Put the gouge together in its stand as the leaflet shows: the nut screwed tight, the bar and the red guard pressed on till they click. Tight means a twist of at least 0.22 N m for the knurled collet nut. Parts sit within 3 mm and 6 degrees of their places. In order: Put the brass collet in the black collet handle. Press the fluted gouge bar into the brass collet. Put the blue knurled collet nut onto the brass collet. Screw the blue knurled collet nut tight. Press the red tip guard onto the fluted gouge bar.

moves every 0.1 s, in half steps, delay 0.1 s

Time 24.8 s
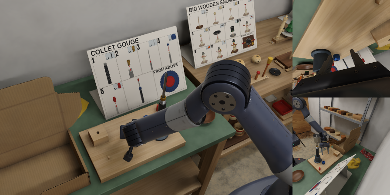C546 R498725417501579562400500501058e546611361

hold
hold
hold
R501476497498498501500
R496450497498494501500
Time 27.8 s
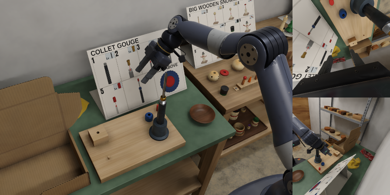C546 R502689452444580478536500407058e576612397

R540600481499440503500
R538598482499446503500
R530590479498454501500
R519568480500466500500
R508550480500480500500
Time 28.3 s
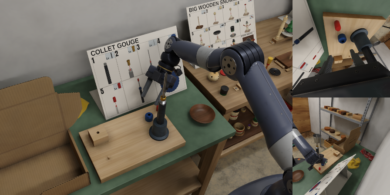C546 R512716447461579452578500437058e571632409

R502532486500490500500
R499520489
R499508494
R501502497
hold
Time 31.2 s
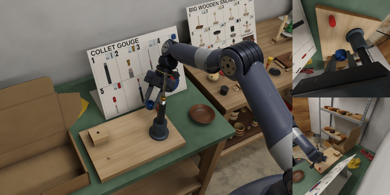C546 R511712441465579450582500442033e570626405

R504388494498510501500
R505390493498512501500
R504390494500516500500
R504388489500524500500
R505392487500532500500
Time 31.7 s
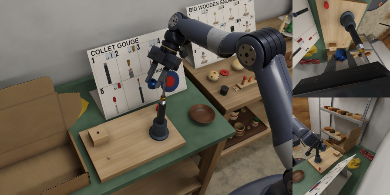C546 R512682440459579455574500433033e577610396

R507394483500542500500
R508396480500552500500
R511412477499560498500
R513428476499566498500
R513448476500568500500
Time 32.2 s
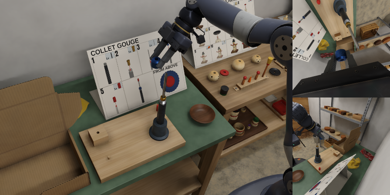C546 R513655435444579476539500408033e588591377

R515462477500570500500
R518476478500568500500
R518484478500568500500
R518496478499566498500
R519504480499562498500
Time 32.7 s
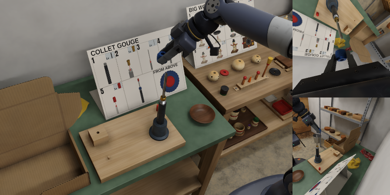C546 R517645429440579515476500403033e600581353

R517514485499552498500
R513522489500538500500
R508524494500522500500
R505520497500508500500
R504512498500504500500
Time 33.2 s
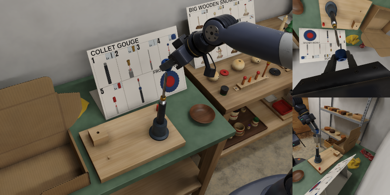C546 R520649425451579537439500421033e605579344

R502506499
hold
hold
hold
R503514501
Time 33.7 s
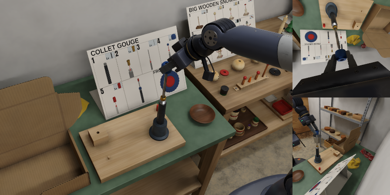C546 R520651425452579538438500422033e604579344

R504528503503500501500
R502536504
R503536501503498501500
R502534499501490502500
R501532497500480500500
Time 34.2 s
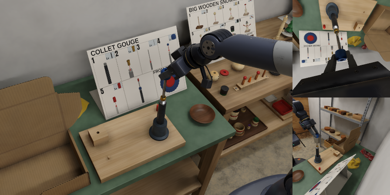C546 R520659426451578539439501421033e603579346

R501528497500466500500
R501524497498454501500
R499520498499444503500
R498520496501434502500
R500522496501424502500
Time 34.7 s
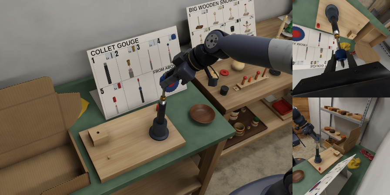C546 R520667425440578516474500403033e600581353

R501524497501418502500
R501524497501414502500
R503522496501414502500
R505522496501416502500
R506524495500416500500
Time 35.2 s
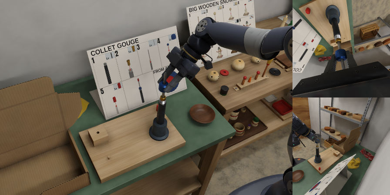C546 R520673424445578470549501413033e591589374

R505524496500414500500
R505522496500416500500
R505522496498414501500
R505522497498416501500
R505522497500426500500
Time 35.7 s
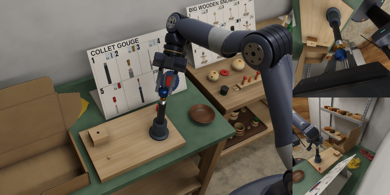C546 R521680424485578439597501476033e576606391

R505520497501440502500
R505518497501460502500
R504516498500480500500
R504512498500492500500
R502508499
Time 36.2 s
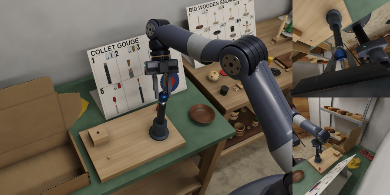C546 R521686423510578438599501517033e566617395

hold
hold
hold
hold
R501500497500520500506
R499500498500542500500
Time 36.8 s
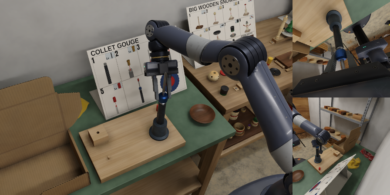C546 R521686423510578438599500515033e565618395

R499500498501566502500
R497500499501584502500
R497500499500594500500
R497500499500596500500
R497500499500596500500
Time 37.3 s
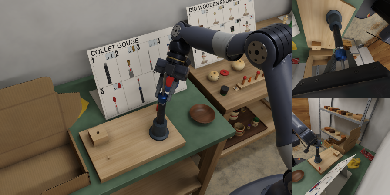C546 R520686424466578447585501447034e578605391

R496500502500594500500
R497500504499594498500
R499500503499594498500
R498502501499592498500
R501502502497590499500
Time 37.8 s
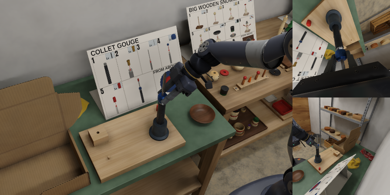C546 R520686425437578494511501401034e590589373

R501502502497582499500
R503504501498572496500
R502504499498556496500
R500504500499544498500
R501504502499534498500
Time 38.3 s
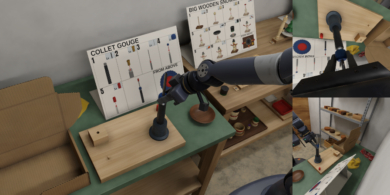C546 R521686425448578535446501416034e593583359

R501506502499528498500
R503506501499526498500
R503506501499524498500
R503506501499526498500
R504504503499530498500
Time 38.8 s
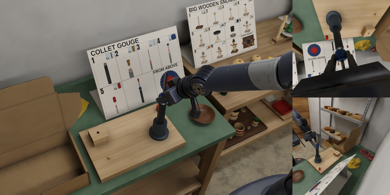C546 R520686425458577547426500433034e591583356

R504504503501536497500
R504504503501544497500
R504504505501560497500
R504502505501580497500
R506502504501590497500
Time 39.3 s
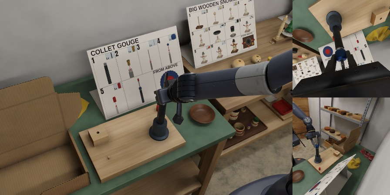C546 R521686425482578560404500472034e586584355

R506502504501594497500
R505502502499596498500
R506502499499596498500
R505500497499596498500
R505500497501594497500
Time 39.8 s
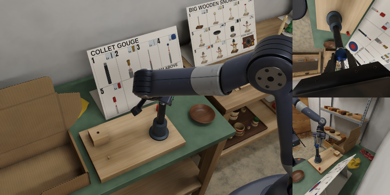C546 R522686425535578551417500556034e567594360

R505500497499596498500
R503500496499596498500
R503500496499590498500
R503500496499580498500
R503498496499556498500
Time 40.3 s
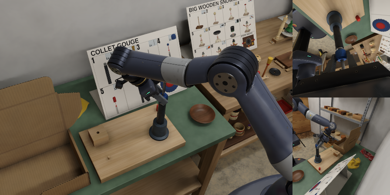C546 R522687425562578507489501599034e553611374

R501498497499530498512
R501500497500510500500
R502500499500504500500
hold
hold
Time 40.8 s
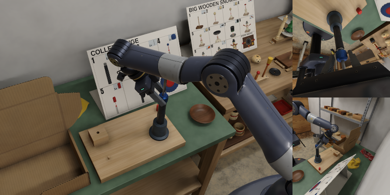C546 R522687424562578493510500599046e551617380

R504496498500484500500
R503496501500464500500
R503496501500438500500
R504498503499416503500
R502498504499404503500
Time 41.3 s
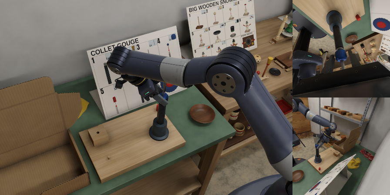C546 R522687425561578515475501597046e552612375

R502498504501398502500
R499498503500396500500
R499498503500396500500
R497500504501398502500
R498500501499396503500
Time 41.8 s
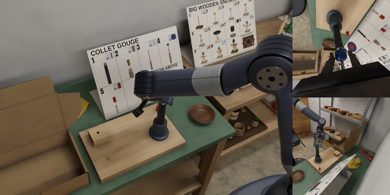C546 R522687426523578559406502535046e567594360

R497500499498398501500
R497500499498402501500
R497500499498416501500
R497500499499438503500
R496500497499452503500
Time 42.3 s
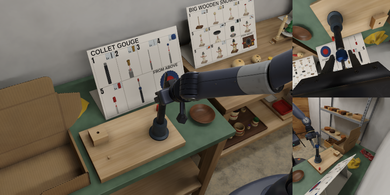C546 R521687425470578555413501451046e587584355

R499500498498462501500
R499498498500468500500
R499498498500472500500
R501498497498474501500
R499498498498472501500
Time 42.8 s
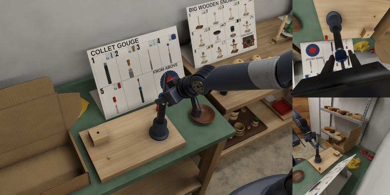C546 R520687425455578543432501427046e591583356

R498498496500468500500
R498498496501464502500
R498498496501454502500
R496496497501440502500
R498496496501426502500
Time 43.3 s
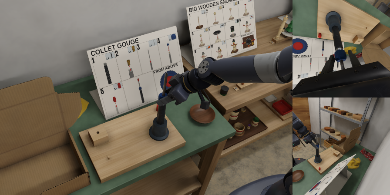C546 R520687425443578525461501408046e593584360

R500496496501410502500
R503498496501400502500
R503500496501396502500
R505500496500394500500
R506500495500396500500
